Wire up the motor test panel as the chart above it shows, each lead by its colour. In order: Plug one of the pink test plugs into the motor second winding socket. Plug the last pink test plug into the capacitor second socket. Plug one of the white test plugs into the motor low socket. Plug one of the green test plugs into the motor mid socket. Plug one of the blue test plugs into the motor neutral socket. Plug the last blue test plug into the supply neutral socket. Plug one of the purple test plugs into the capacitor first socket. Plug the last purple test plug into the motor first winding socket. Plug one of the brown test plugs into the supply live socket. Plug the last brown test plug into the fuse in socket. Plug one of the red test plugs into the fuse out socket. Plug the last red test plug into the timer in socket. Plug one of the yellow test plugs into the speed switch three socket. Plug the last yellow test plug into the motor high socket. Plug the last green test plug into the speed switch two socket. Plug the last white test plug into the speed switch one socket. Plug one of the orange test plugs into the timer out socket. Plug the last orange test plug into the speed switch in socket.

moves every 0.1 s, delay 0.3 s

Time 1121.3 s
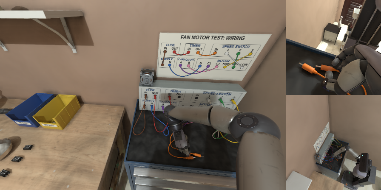C538 R556632313555582486476500403008t515525591i514554592m506536562r491534556e569559290 E506538

R499514486500485500500
R501514493500492500500
R503512497
R503510499
R502508499
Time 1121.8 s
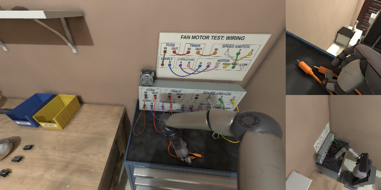C538 R556638307557582500500500400008t515525591i514554592m506536562r491534556e569558290 E506538

R501506499
R500504499
hold
hold
hold
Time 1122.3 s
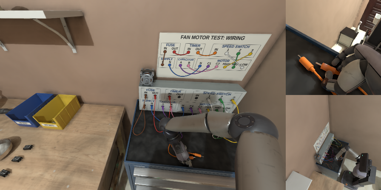C538 R557642306557582501501500400008t515525591i514554592m506536562r491534556e569560291 E506538

Rt500503500i501495500
Rt500504500
Ri501495500
Rt500503500i501494500
Rt500500499i500497498
